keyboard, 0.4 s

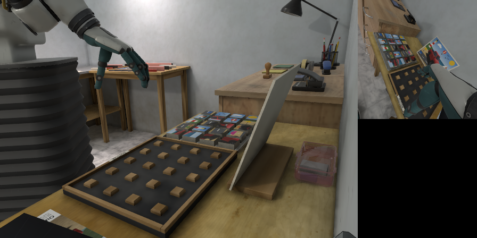R -149 91 627, 0 100 0, 100 0 3, 96, tips 15 -12 123, 21 106 124, 4 106 125, -13 107 122, -28 104 102. Base. Camera 292, -2 29 96, 100 5 0

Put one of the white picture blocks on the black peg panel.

B 16 22 13.6
